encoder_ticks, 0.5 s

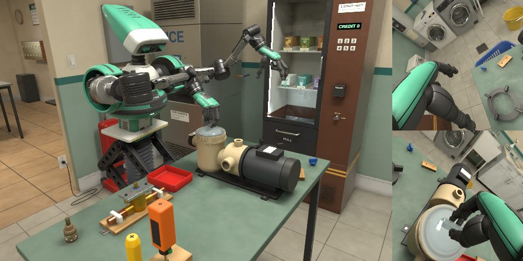R joints 104 23 -91 123 -119 100 -74, 398 15 212, 3 -2 -100, 99 -15 3, 10, tips 14 30 125, 24 54 126, 5 55 126, -10 43 56, -22 42 51. L joints 88 58 -48 97 69 -95 29, 543 307 369, -1 -1 -100, -100 0 1, 96, tips 15 12 123, 23 -106 124, 6 -106 125, -10 -40 66, -21 -39 60. Torso joints 272. Base. Camera 944 -939 573, -52 79 -33, 84 54 -4
3234,2311,1010,3452,693,3187,1201,10,14,30,125,24,54,126,5,55,126,-10,43,56,-22,42,51,3052,2711,1506,3148,2836,965,2382,96,15,12,123,23,-106,124,6,-106,125,-10,-40,66,-21,-39,60,272,0,0,2048

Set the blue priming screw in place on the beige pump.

3273,2311,1038,3442,743,3197,1184,30,15,23,125,24,68,126,5,67,125,-10,40,62,-22,41,55,3054,2711,1507,3147,2837,963,2381,96,15,12,123,23,-106,124,6,-106,125,-10,-40,67,-21,-39,60,271,0,0,2048
